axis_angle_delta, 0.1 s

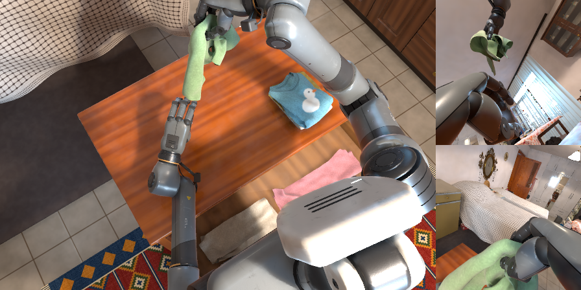R 559 -129 1194, 9 36 -93, 96 21 18, 0, tips 19 41 121, 24 57 125, 6 56 124, -13 49 121. L 549 -56 909, 63 -69 -35, -23 26 -94, 33, tips 17 -22 123, 26 -71 124, 6 -72 124, -15 -72 121. Base. Camera 110 117 1834, 31 -18 -93, -53 -85 -1

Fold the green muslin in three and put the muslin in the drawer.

right position: 0.0 0.0 0.0; thumb: 0.3 2.5 -1.2; index: -0.2 -2.2 -1.0; middle: 0.0 -1.0 -0.5; ring: 0.0 0.0 0.0
left position: 0.0 0.0 -0.1; rotation: 0.73 0.66 0.17 0.2; gripper: 3.3; thumb: 0.0 0.0 0.0; index: 0.0 0.0 0.0; middle: 0.0 0.0 0.0; ring: 0.0 0.0 0.0
base: 0.0 0.0 0.0
